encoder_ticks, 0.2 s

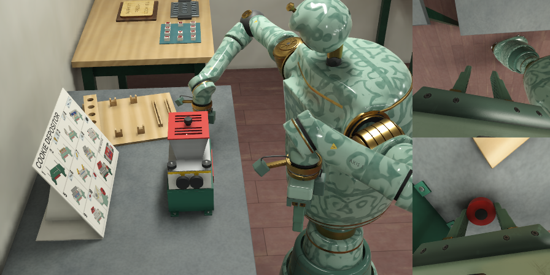R joints 77 93 -103 123 -129 70 44, 304 -437 20, 4 0 -100, -48 -88 -2, 55. L joints 169 78 -134 130 164 -129 65, 313 348 327, -1 1 -100, -52 -85 0, 42. Torso joints 325. Base. Camera 733 1142 1125, -23 -80 -56, -96 29 -2
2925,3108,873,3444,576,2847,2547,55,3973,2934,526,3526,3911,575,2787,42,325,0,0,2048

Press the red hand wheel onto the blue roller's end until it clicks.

2975,3197,828,3501,569,2716,2475,44,3975,2933,527,3526,3914,574,2789,42,324,0,0,2048
